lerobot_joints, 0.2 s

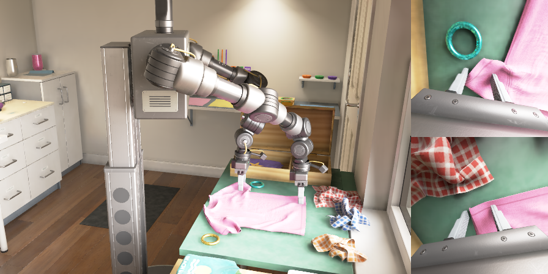R joints 69 -18 -131 29 -56 13 -16, 577 -19 14, 5 -5 -100, -27 -96 3, 51. L joints 68 12 -119 102 -61 -28 -16, 352 102 14, 0 -1 -100, -26 -97 1, 51. Torso joints 806. Base. Camera 176 -1490 742, 1 95 -31, 100 -1 1
{"right_j1.pos": 68.9, "right_j2.pos": -17.5, "right_j3.pos": -130.6, "right_j4.pos": 28.9, "right_j5.pos": -55.6, "right_j6.pos": 13.4, "right_j7.pos": -15.7, "right_grip.pos": 46, "left_j1.pos": 67.5, "left_j2.pos": 11.6, "left_j3.pos": -118.9, "left_j4.pos": 102.1, "left_j5.pos": -60.6, "left_j6.pos": -28.0, "left_j7.pos": -16.5, "left_grip.pos": 46, "t1.pos": 805.8, "forward.pos": 0.0, "left.pos": 0.0, "turn_left.pos": 0.0}

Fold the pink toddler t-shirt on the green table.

{"right_j1.pos": 68.5, "right_j2.pos": -17.8, "right_j3.pos": -131.1, "right_j4.pos": 28.0, "right_j5.pos": -55.4, "right_j6.pos": 13.9, "right_j7.pos": -15.9, "right_grip.pos": 43, "left_j1.pos": 67.4, "left_j2.pos": 11.3, "left_j3.pos": -119.2, "left_j4.pos": 101.7, "left_j5.pos": -60.9, "left_j6.pos": -28.5, "left_j7.pos": -16.2, "left_grip.pos": 43, "t1.pos": 805.4, "forward.pos": 0.0, "left.pos": 0.0, "turn_left.pos": 0.0}
